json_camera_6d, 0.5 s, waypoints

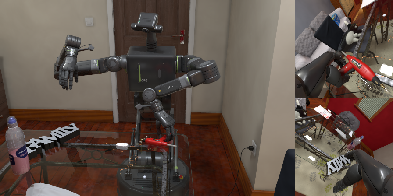R -382 -74 1458, 1 94 35, -8 35 -93, 96, tips 15 -12 123, 21 106 124, 4 106 125, -13 107 122, -28 104 102. L 82 197 1385, 1 94 35, -73 -23 64, 26, tips 15 -26 124, 24 -68 125, 6 -67 125, -9 -41 58, -21 -40 53. Camera 685, -1 -94 -35
{"right": {"position": [-0.382, -0.074, 1.458], "rotation": [0.997, 0.016, -0.081, -0.081, 0.349, -0.934], "gripper": 0.096, "thumb": [0.015, -0.012, 0.123], "index": [0.021, 0.106, 0.124], "middle": [0.004, 0.106, 0.125], "ring": [-0.013, 0.107, 0.122], "little": [-0.028, 0.104, 0.102]}, "left": {"position": [0.082, 0.197, 1.385], "rotation": [-0.684, 0.259, -0.682, -0.730, -0.231, 0.644], "gripper": 0.026, "thumb": [0.015, -0.026, 0.124], "index": [0.024, -0.068, 0.125], "middle": [0.006, -0.067, 0.125], "ring": [-0.009, -0.041, 0.058], "little": [-0.021, -0.040, 0.053]}}

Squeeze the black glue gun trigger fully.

{"right": {"position": [-0.382, -0.074, 1.458], "rotation": [0.997, 0.017, -0.080, -0.081, 0.348, -0.934], "gripper": 0.096, "thumb": [0.015, -0.012, 0.123], "index": [0.021, 0.106, 0.124], "middle": [0.004, 0.106, 0.125], "ring": [-0.013, 0.107, 0.122], "little": [-0.028, 0.104, 0.102]}, "left": {"position": [0.078, 0.196, 1.386], "rotation": [-0.673, 0.260, -0.693, -0.740, -0.227, 0.634], "gripper": 0.021, "thumb": [0.015, -0.025, 0.124], "index": [0.024, -0.069, 0.125], "middle": [0.006, -0.068, 0.125], "ring": [-0.009, -0.041, 0.057], "little": [-0.022, -0.041, 0.052]}}
